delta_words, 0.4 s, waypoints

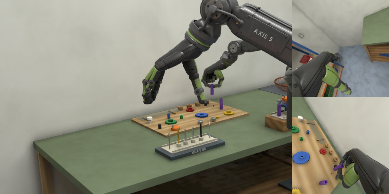R 268 566 2146, -5 100 4, -87 -6 49, 2, tips 18 34 106, 19 57 108, 6 43 68, -10 40 61, -21 40 55. L 50 292 1043, 0 100 0, 94 0 -34, 96, tips 15 12 123, 21 -106 124, 4 -106 125, -13 -107 122, -28 -104 102. Base. Camera 1517, -2 26 96, 100 6 0

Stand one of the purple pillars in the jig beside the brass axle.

R left 31 up 56 near 73 tipaway 0 close 2t500503499i501496498m500500497r500500498l500501498 L near 1 tipaway 0 B500500500
